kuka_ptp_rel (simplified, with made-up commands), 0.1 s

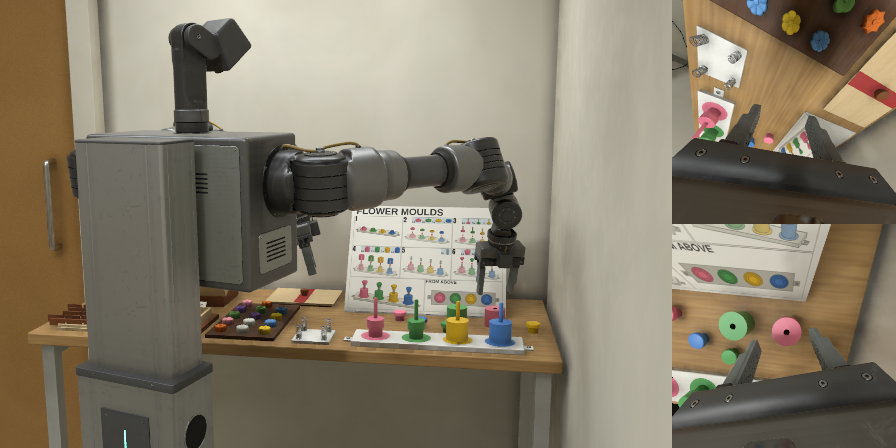R joints 94 36 -116 51 -60 21 -102, 684 -430 96, 19 13 -97, 55 -83 0, 68. L joints 97 9 -102 94 -66 1 114, 537 4 142, 12 -22 -97, 88 47 0, 63. Torso joints 732. Base. Camera -1122 -854 574, 89 42 -17, 43 -90 -1

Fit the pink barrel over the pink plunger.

R: PTP_REL {A1 -0.45, A2 0.00, A3 0.11, A4 -0.01, A5 0.47, A6 -0.23, A7 0.14}
L: PTP_REL {A1 -0.03, A2 0.05, A3 -0.01, A4 -0.05, A5 0.04, A6 0.03, A7 -0.09}
